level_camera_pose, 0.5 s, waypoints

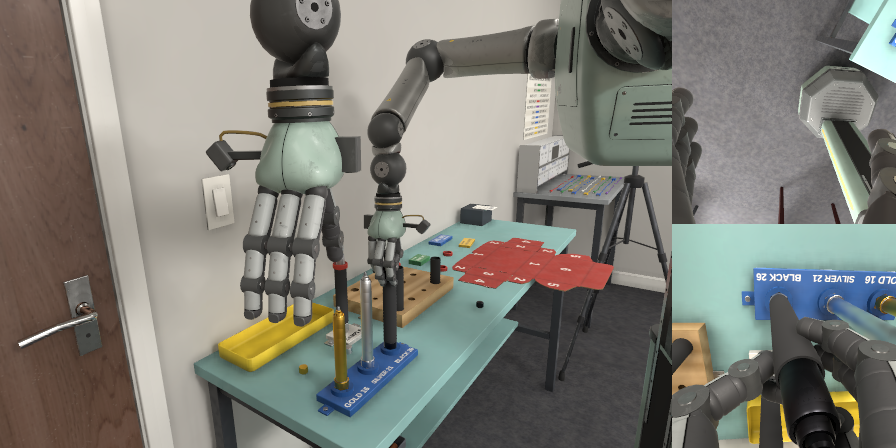R 100 362 906, -2 100 -9, -54 -9 -84, 22, tips 0 -13 140, 23 18 148, 0 27 147, -23 -12 137. L -33 156 407, -1 100 0, 32 0 95, 126, tips 0 76 145, 23 -74 147, 0 -74 147, -23 -74 147. Base. Camera 524, -1 26 97, 100 4 0
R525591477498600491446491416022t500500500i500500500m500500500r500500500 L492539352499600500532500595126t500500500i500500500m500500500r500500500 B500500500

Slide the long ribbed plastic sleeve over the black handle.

R525593477498600492447492416034t500490503i500507500m500505500r500512504 L491539352500600500532500595126
